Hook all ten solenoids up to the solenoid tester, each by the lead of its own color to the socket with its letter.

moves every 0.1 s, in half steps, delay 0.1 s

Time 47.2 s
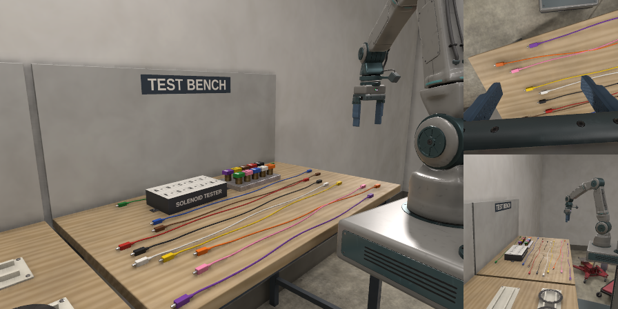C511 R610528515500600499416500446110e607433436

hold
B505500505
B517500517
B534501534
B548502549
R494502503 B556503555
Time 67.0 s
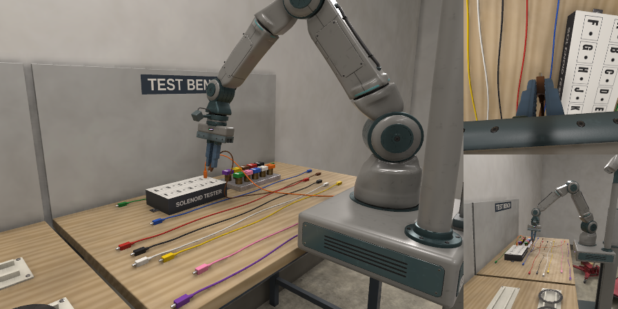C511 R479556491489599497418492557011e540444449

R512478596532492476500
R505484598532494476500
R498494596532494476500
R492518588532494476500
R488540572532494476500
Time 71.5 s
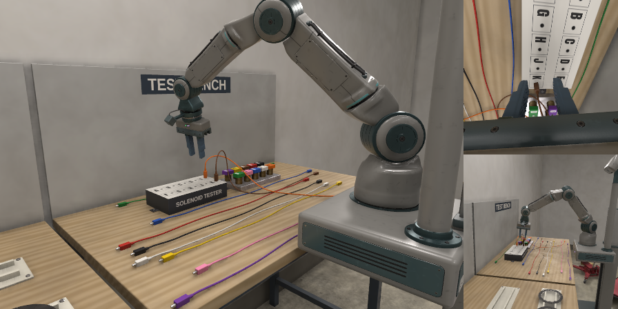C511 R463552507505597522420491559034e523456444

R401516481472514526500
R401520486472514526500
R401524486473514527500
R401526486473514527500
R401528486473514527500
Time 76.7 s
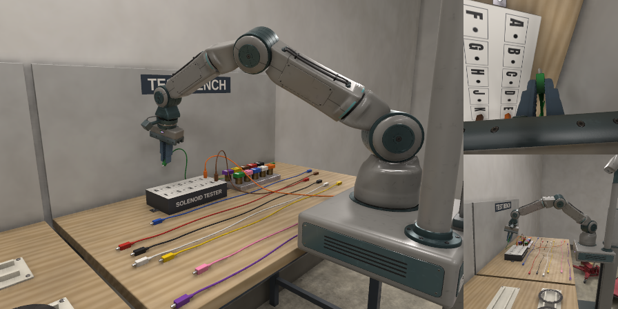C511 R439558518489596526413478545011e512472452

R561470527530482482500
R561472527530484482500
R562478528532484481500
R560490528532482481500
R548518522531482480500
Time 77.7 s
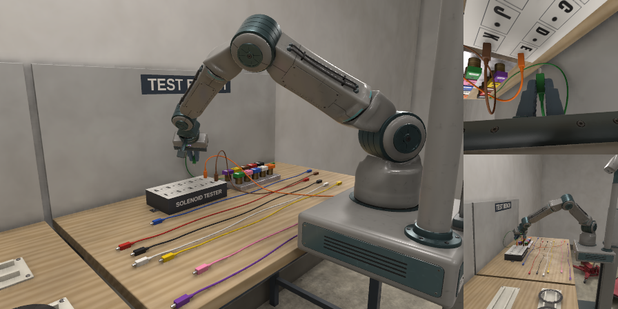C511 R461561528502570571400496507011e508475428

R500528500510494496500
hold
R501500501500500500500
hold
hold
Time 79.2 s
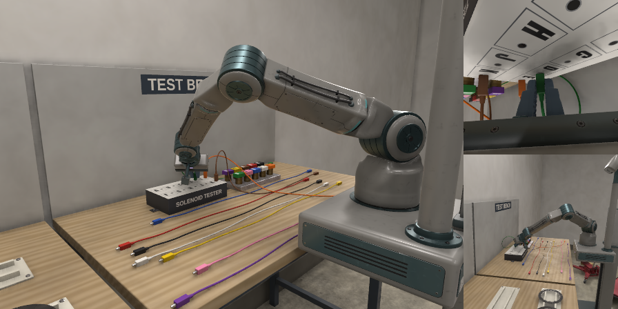C511 R461575528501563577400500502011e501490422

R500528500
R500526500
R501516501
R501506501
R501502501
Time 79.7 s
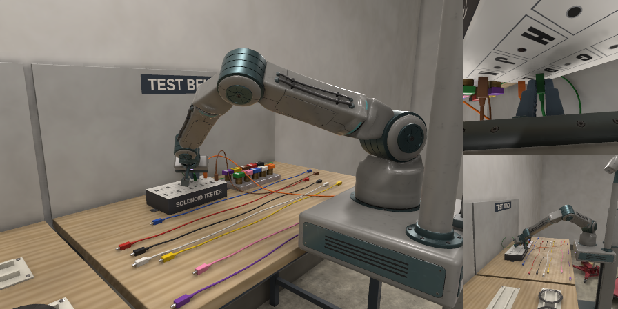C511 R461575528501562578400500502011e500491421

hold
hold
R501502501500500500510
R501502501500500500509
hold
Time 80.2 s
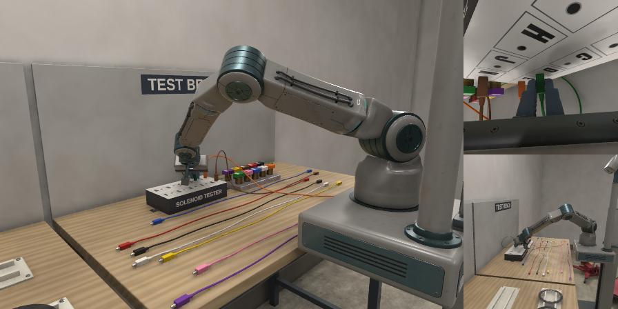C511 R461575528501563577400500501012e501490422

hold
R500490489
R498476470497500500500
R498458451492502503500
R500448438480506509500
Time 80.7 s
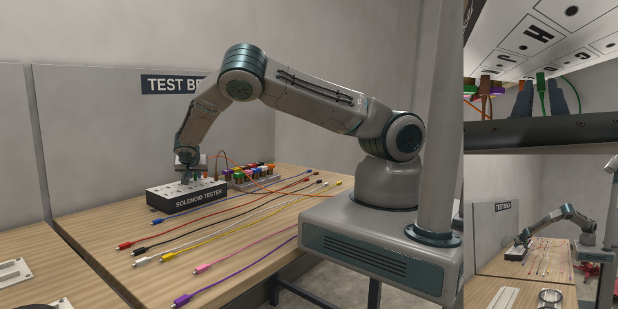C511 R461573526501564577400500501020e502488420

R500442429470510513500
R501438425463512514500
R504444417462512516514
R507460408462510516500
R512478400462510516500
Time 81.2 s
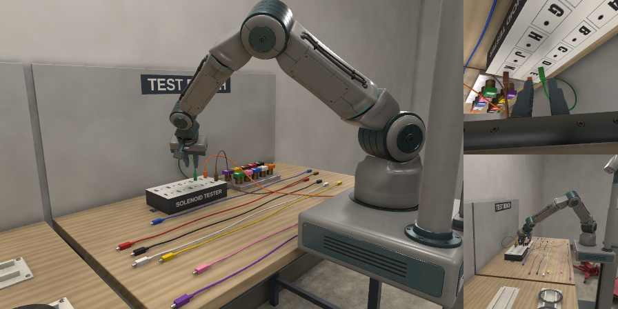C511 R461559508499581559401491510024e516464423

R512490397462512516500
R517498395460512514500
R518502397460510514500
R519506398462510516500
R519506398462512516500
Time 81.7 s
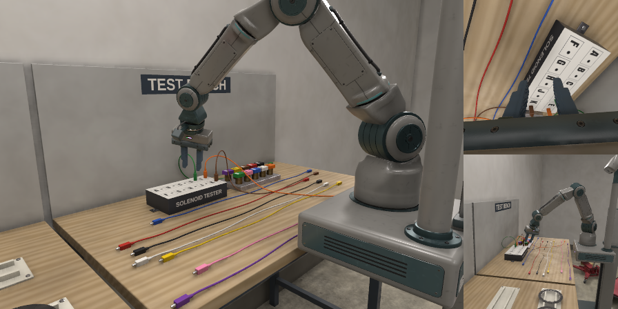C511 R464556482491595531404483523034e531449426

R518508397462512516500
R518508397460512514500
R519510398462510516500
R519510398462510516500
R519512398462510516500
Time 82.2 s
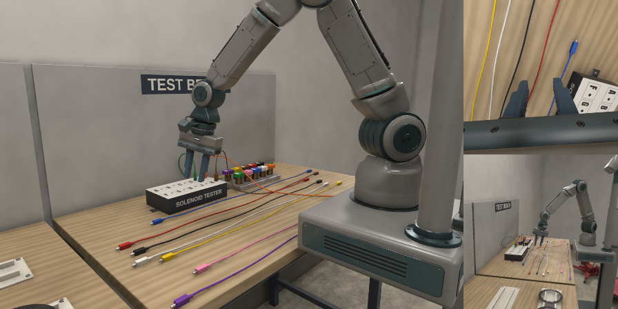C511 R469558456479598500410481539034e542441431

R519512398462510516500
R519514398462510516500
R519514398462510516500
R517516404463510514500
R515518411465510513500
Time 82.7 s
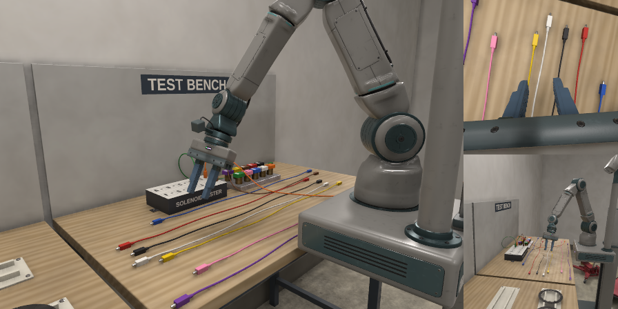C511 R474562430465589472417484553034e548439439

R515520417468510513500
R517526415466510514500e460522500
R515532414465510516500e441532480
R511548426465510516500
R505562449466510514500
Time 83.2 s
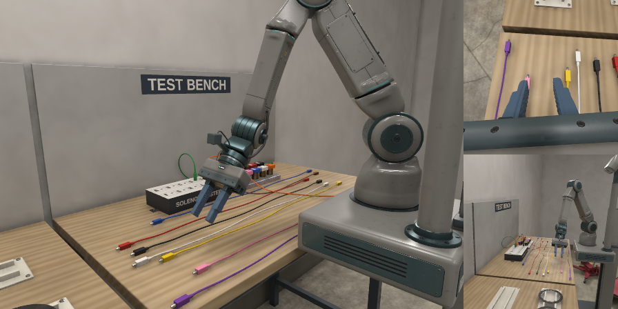C511 R479567407452573451423492564034e540443443

R503564477473508513500
R500554494480508509500
R500532500489504506500
hold
hold
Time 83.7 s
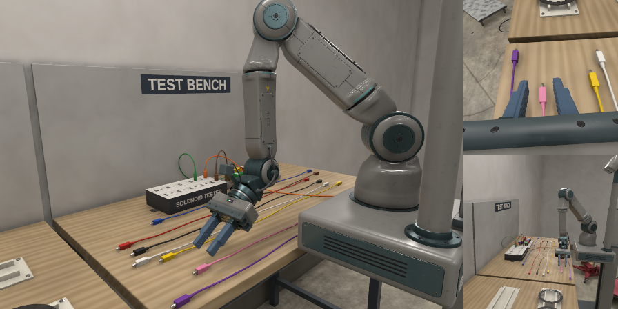C511 R479581400442556441428499570034e519460445

hold
R499516499500502500487
R497530497499504499500
R499542496499504499500
R499540499500504500500
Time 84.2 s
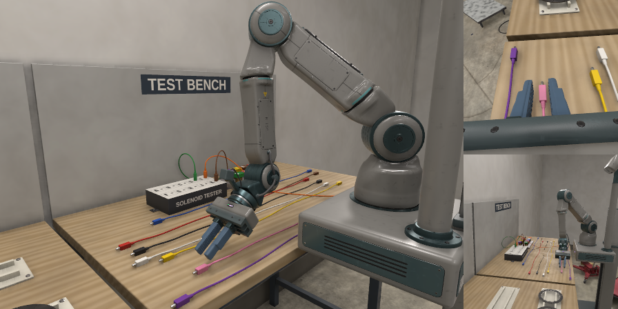C511 R479584400441556442429499571021e517463445

R500534500
R500524500
R500514500
hold
R500506500501502499479
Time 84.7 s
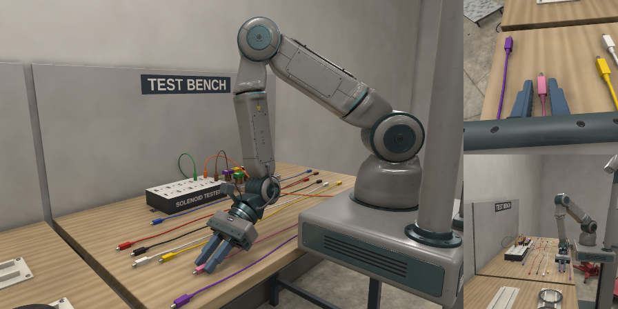C511 R479591400440556443430499572021e511470444

hold
hold
hold
hold
hold
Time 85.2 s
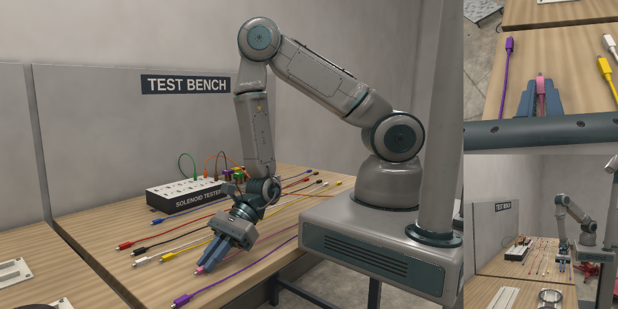C511 R479591399440556443431500572011e511470444

hold
R503484508506498497500
R507460518513496493500
R510436541520494489500
R510430569527492484500
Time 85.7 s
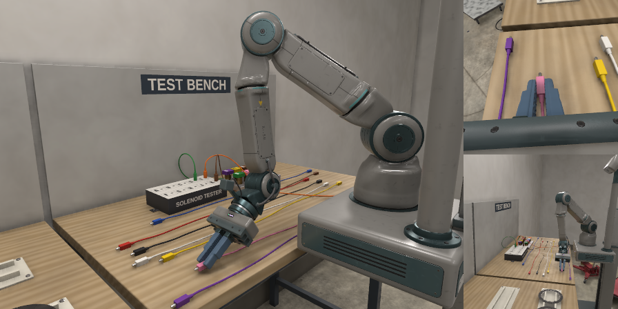C511 R479587401442559444430498571011e515465444

R503436593532488481500
R498446605534488480500
R495458605532490481500
R493464600530490484500e554466503
R492468599530490484500e535474470
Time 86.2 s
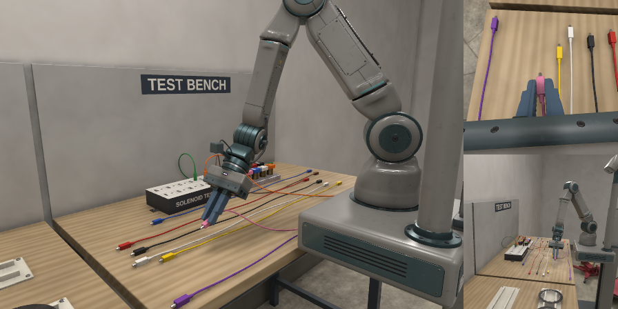C511 R480572423457580458423492563011e540444449

R492466602531488483500e522480457
R492466608535488481500e513488459
R492466616537488480500e501494465
R492468619537488480500e491502469
R492468619535488479500
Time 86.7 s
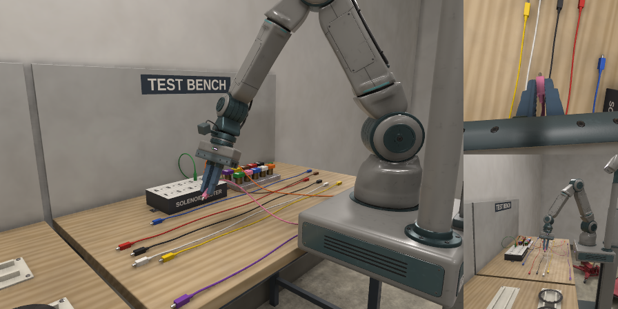C511 R478564450472594479416487552011e545440441

R492470619535488479500
R492470619535488479500
R492472619537488480500
R489474619537488480500
R491476620537488480500
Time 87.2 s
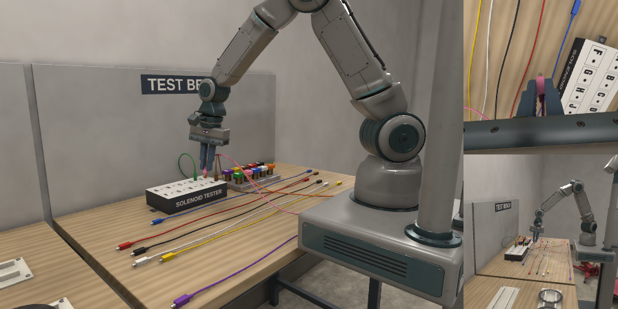C511 R475555480489599506409488539011e539443437

R491480620535488479500
R491492617537488480500
R489512613537488480500
R490540589535488481500
R496570550531490483500
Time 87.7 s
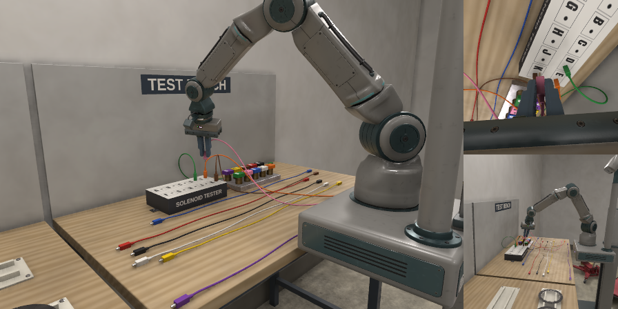C511 R472552510504593536404494527011e526453437

R499584513525490486500
R500574497520492489500
R501552499513496493500
R503524500
R501508499
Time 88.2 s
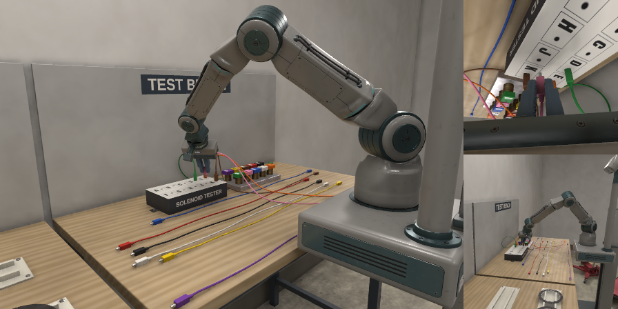C511 R472568517511583555402500519011e512468431

hold
hold
R500510500
R501518499
R501520499
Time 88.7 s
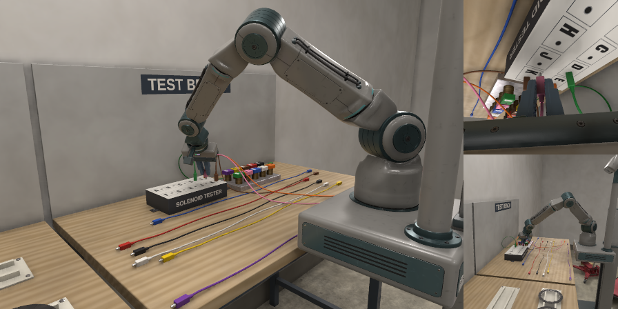C511 R472570517511583555402500519011e511469430

R499516499
R500516500
R500520500
R500522500
R500526500
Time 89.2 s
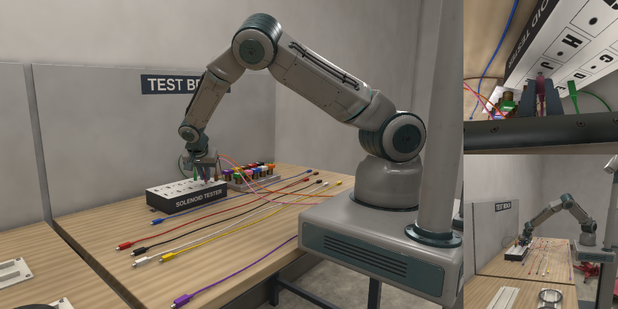C511 R472574517511582556402500519011e509472430

R500530500
R500534500
R501528501
hold
R501516501
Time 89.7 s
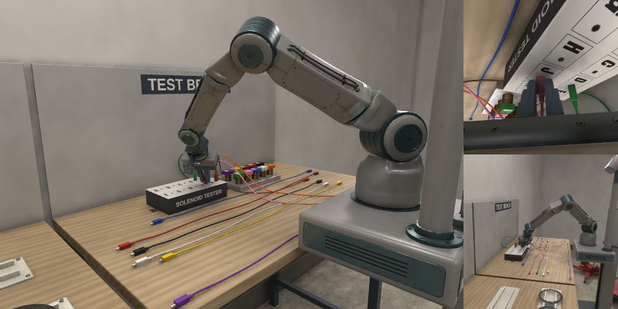C511 R472576516511582557402500519011e508474430

R501504501
R501502501
hold
hold
R501502501500500500510
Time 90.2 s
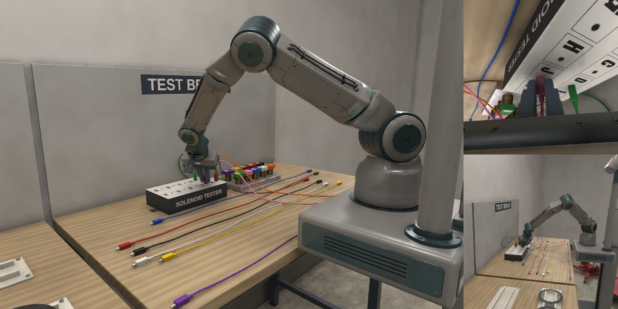C511 R472576517511582555402500519011e509473430

R501502501500500500509
hold
hold
R497488492
R496468479
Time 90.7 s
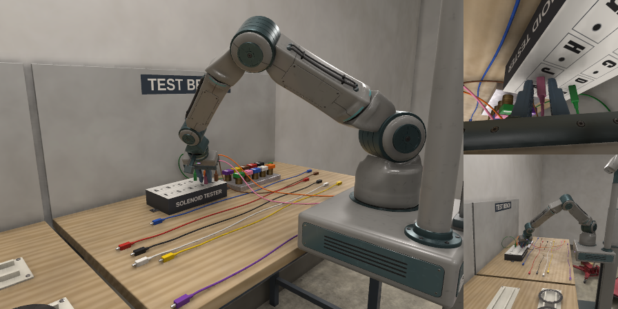C511 R472576517511582555402500519020e509473430

R494446463493502504500
R494432455480506511500
R491424449470510516500
R490418445466512517500
R487428431465512519514
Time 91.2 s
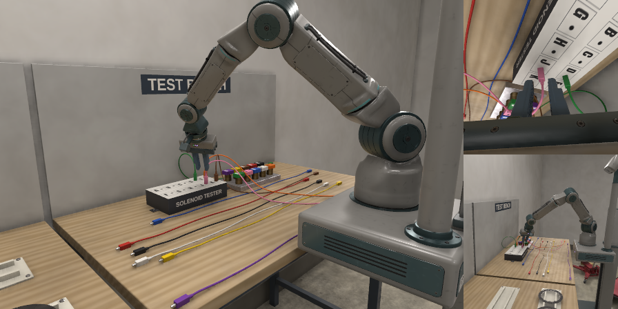C511 R470561506506590543403495524020e518460431

R488450415463512520500
R490474402463512520500
R488492395465510519500
R488504395465510519500
R490512397462512519500
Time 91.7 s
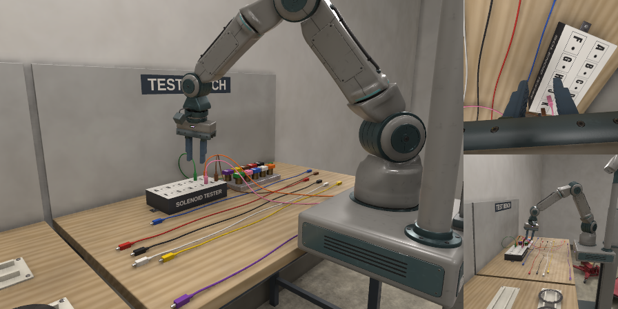C511 R467552483493599514407488536034e533447435

R490514397462512519500
R490516394463512520500
R490518394465512519500
R490520397463512520500
R491522398463512520500
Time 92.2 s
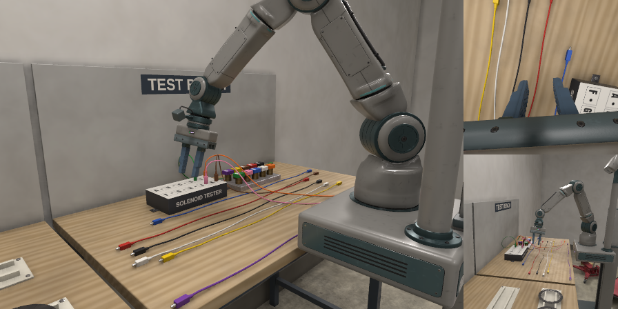C511 R464556457477596484414487550034e539443438

R491524398463512520500
R491526398465510519500
R490530400465510519500e485512530
R491534401463512520500e473522533
R491542401463512520500e459532530
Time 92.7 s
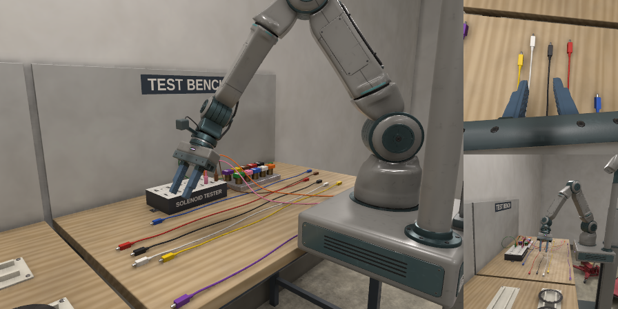C511 R462562431459582460422491562034e539444444

R493552417465512519500e441548529
R493566439468510519500e424564523
R494570469472510517500
R497564489477508514500
R500542500484506510500
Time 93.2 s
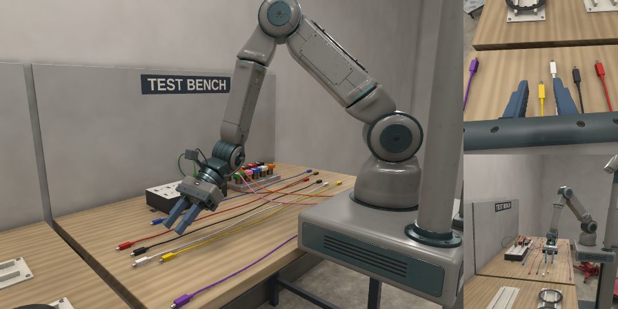C511 R460577415443561445429498570034e525456450

R500520503
hold
hold
hold
R496512493500500500487
R491526486
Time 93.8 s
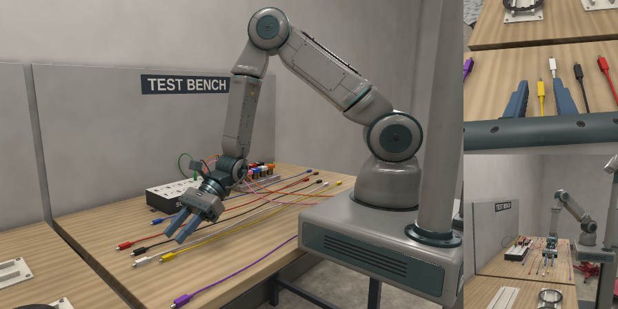C511 R460581415440556443430499572034e519463453

R489540486
R490542490
R496536496
R499526499
R501514499
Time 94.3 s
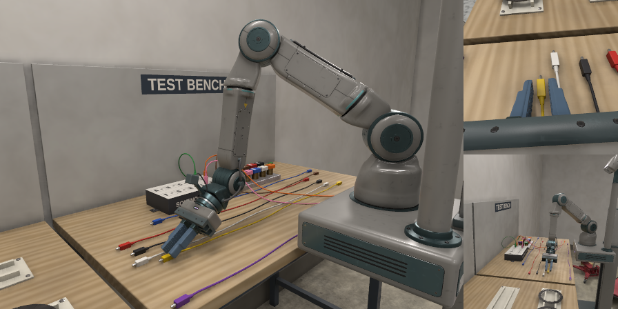C511 R458590412440556443430499572021e512471452

R500504500
hold
R500504500501502499479
hold
hold
